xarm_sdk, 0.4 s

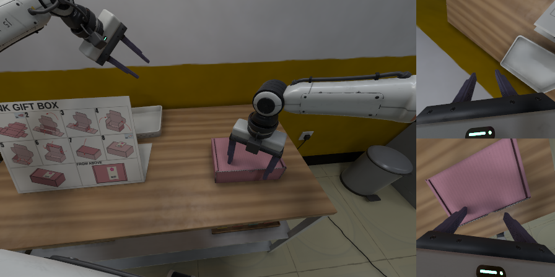R 465 -51 826, 1 1 -100, -29 -96 -1, 109. L 670 372 1035, 62 -19 -77, -61 50 -61, 56. Base. Head 12 46. Camera 148 16 1265, 68 14 -72, 20 -98 0
right.set_servo_cartesian([465.0, -51.4, 825.6, -179.3, -0.2, -16.8])
right.set_gripper_position(725)
left.set_servo_cartesian([669.6, 372.0, 1034.9, -141.3, 11.0, -120.3])
left.set_gripper_position(372)
base.move(0.0, 0.0, 0.0)
head.move(11.5, 45.8)

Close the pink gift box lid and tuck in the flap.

right.set_servo_cartesian([464.8, -51.3, 822.0, -180.0, 0.1, -16.9])
right.set_gripper_position(727)
left.set_servo_cartesian([649.6, 473.1, 1051.4, -137.9, 14.2, -115.9])
left.set_gripper_position(312)
